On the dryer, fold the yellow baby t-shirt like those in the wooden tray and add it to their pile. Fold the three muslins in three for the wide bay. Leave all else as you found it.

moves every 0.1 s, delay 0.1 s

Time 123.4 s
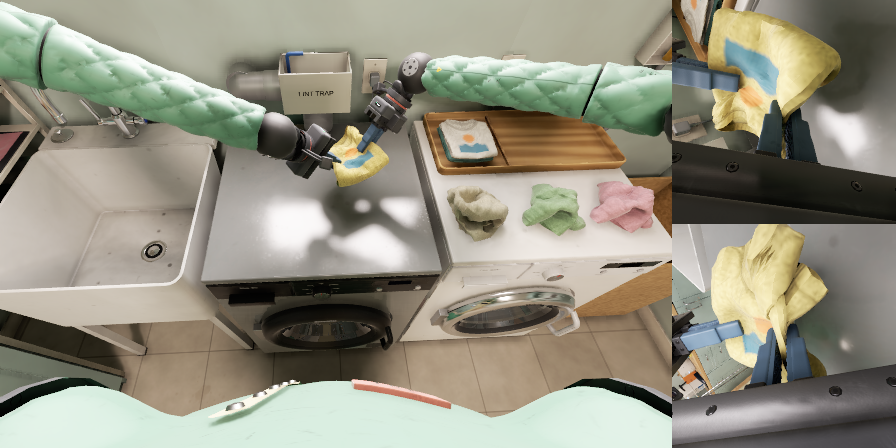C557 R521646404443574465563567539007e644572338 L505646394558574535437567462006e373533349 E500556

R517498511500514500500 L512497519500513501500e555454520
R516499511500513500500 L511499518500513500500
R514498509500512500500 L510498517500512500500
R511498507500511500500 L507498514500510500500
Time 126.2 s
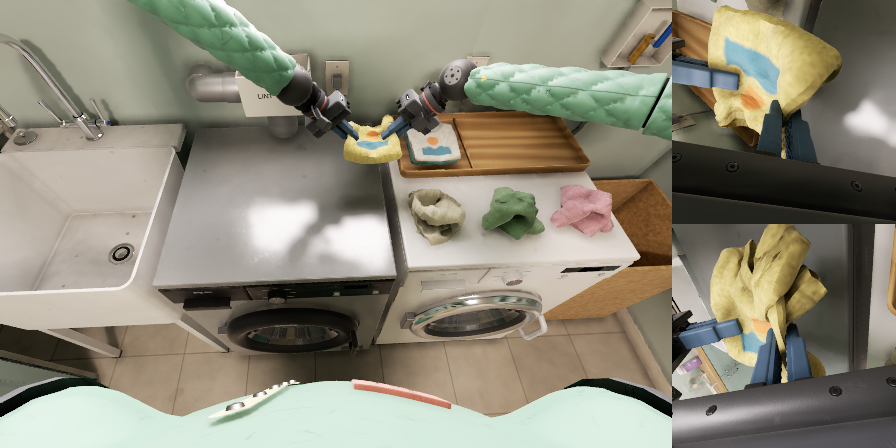C557 R535647413432574497574568504007e656569327 L516646413567574503426567497006e409511359 E500556

B506443500
B506445500
B505446500
B505449500
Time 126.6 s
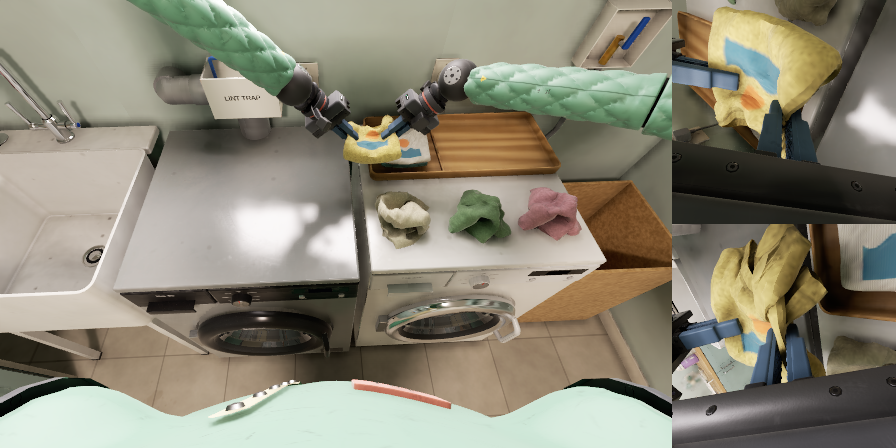C557 R535647413432574497574568504007e653569326 L515646413567574503426567497006e406511358 E500556

L497498498 B505453500
B505458499
R498498499 B504464500
B503471500
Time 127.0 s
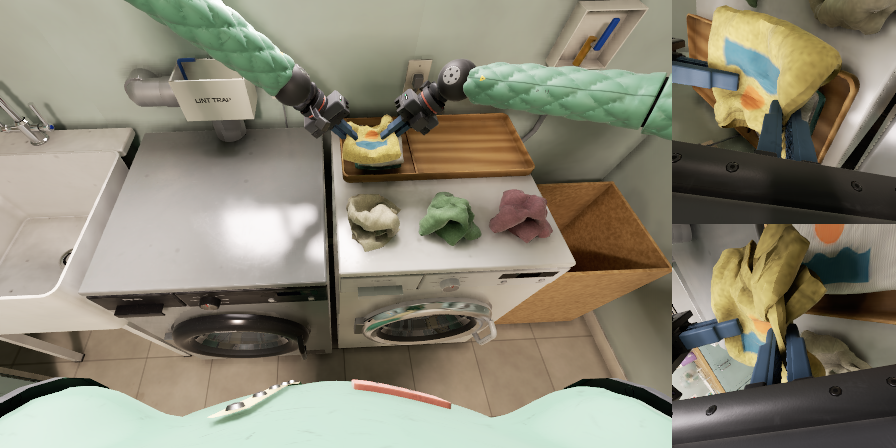C557 R534646413432574497574568504007e653569327 L514646413567574503426567497006e405511358 E500556

B502477500
B502485500
B501493500
hold
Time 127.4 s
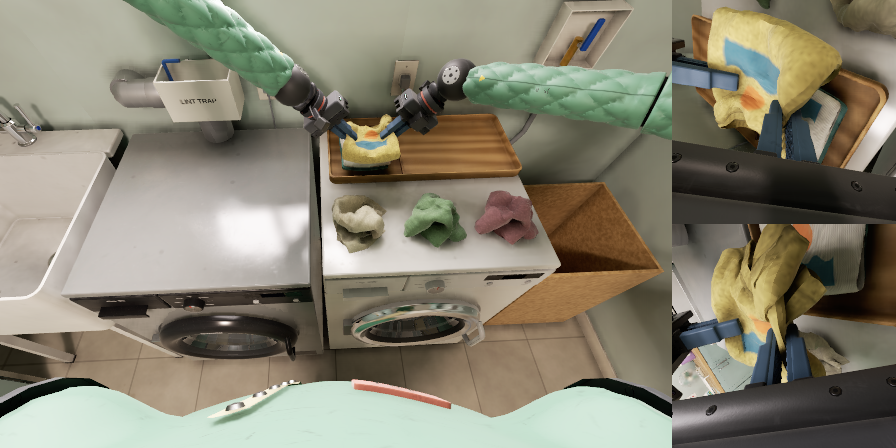C557 R534646413432574497574568504007e655569327 L514646412567574503426567497006e407511358 E500556

hold
hold
hold
hold
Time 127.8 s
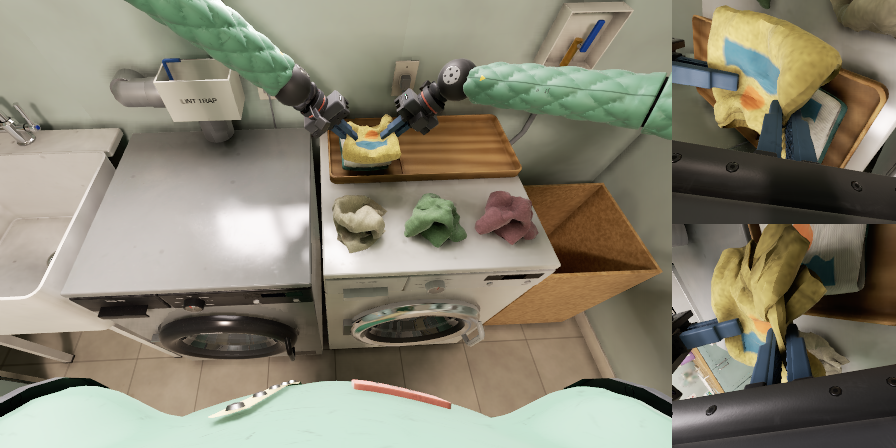C557 R535646413433574497574567504007e657569327 L515646413567574503426567497006e409511359 E500556

R500500502 L500500502
R498502506 L499502506
R498504512 L497505512e507518507
R498507517 L497508517e505525508
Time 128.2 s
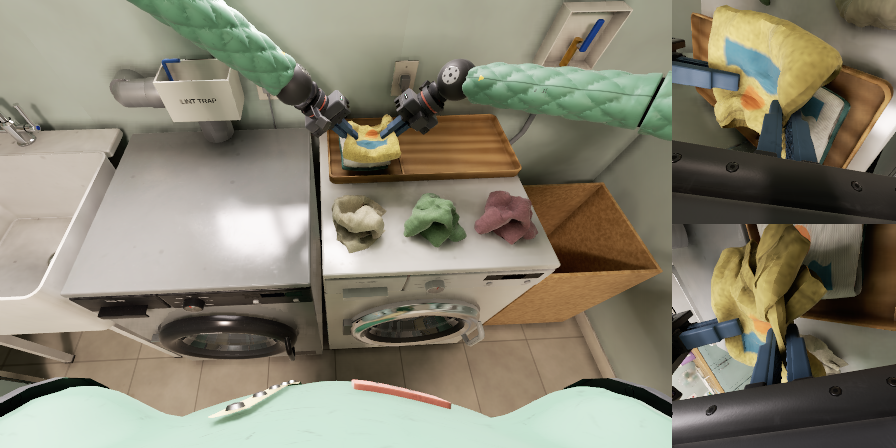C557 R534648416432574497574568504007e654570329 L515648416567574503426567497006e409513360 E500556

R498509520 L497509521e506529509
R499511522 L499511522e507531509
R500511522 L500511521e507533509
R500513520 L499512519e505534508
